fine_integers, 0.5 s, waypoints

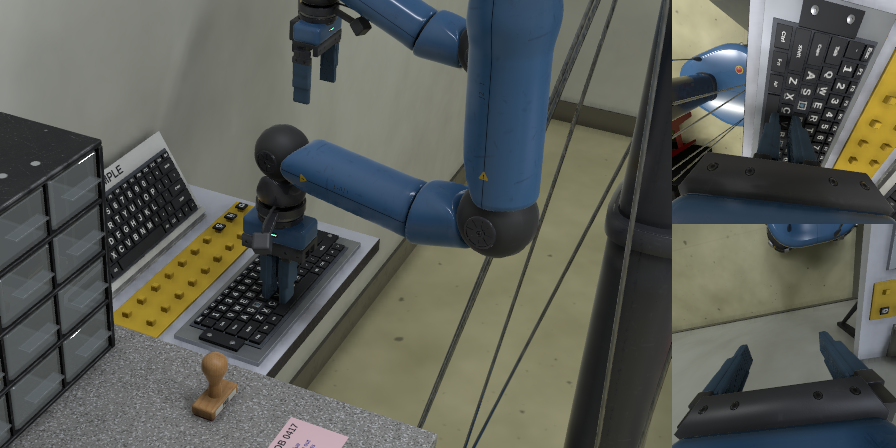R 511 -260 146, 0 0 -100, 0 100 0, 94. L 358 171 29, 0 0 -100, 100 1 0, 16. Base. Camera -233 1360 952, 33 -79 -52, -91 -42 5
51110,-25968,14608,-1,-31411,1,9400,35752,17071,2869,22149,22274,52,1570,0,0,0

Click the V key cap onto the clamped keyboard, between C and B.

51115,-25968,14607,-1,-31414,1,9400,35742,17075,2756,22144,22276,54,3071,-5,0,0
